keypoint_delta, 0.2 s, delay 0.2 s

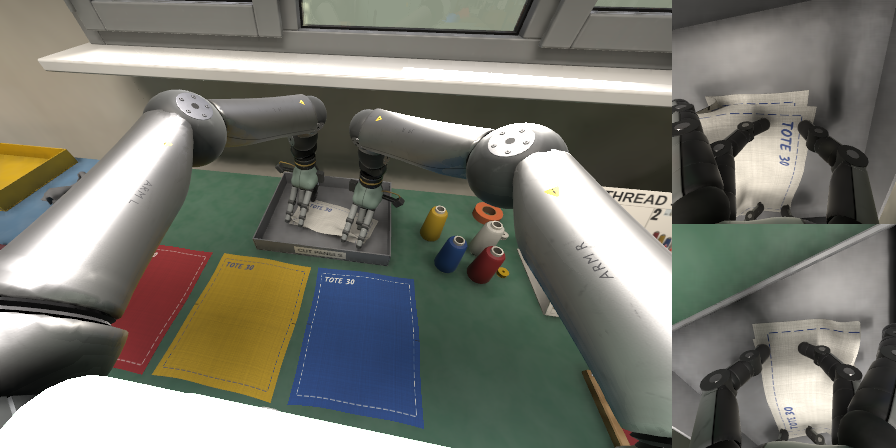R 89 551 501, 0 100 -1, -46 -1 -89, 32, tips 0 -25 145, 23 103 129, 0 24 147, -23 102 129. L -86 551 580, -1 100 -1, 38 1 93, 32, tips 0 25 145, 23 -100 132, 0 -24 146, -23 -103 129. Base. Camera 1373, 0 75 66, 100 0 0

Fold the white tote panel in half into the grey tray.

R500503500495500488506500510t500506500i500501500m500493500r500500500 L499503500496500487504500508t500495500i500497497m500507500r500500500 B500500500
